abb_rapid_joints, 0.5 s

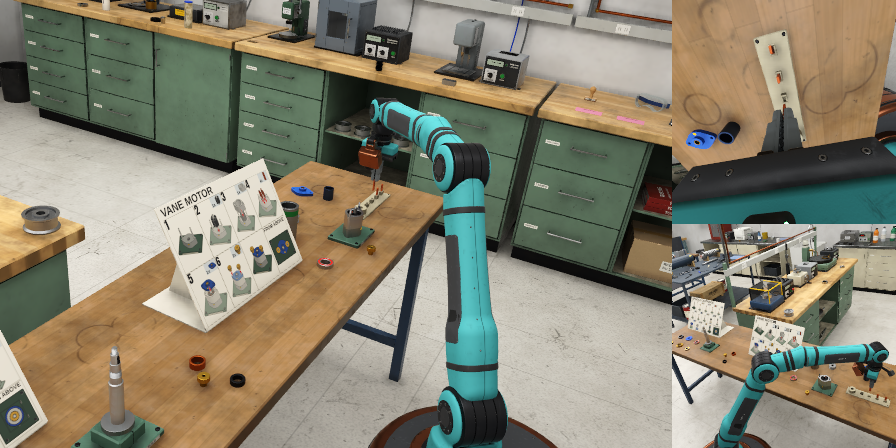R joints 64 25 74 0 81 -139, 434 -755 101, 0 0 -100, -97 25 0, 3. Camera 267 1308 924, 12 -89 -44, -98 -18 11
MoveAbsJ [63.8,24.6,73.6,0.2,81.4,-139.1], vmax, fine, tool0;
g_MoveTo 2.9;

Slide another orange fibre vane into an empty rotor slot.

MoveAbsJ [60.5,17.0,80.3,0.2,82.3,-135.8], vmax, fine, tool0;
g_MoveTo 0.0;
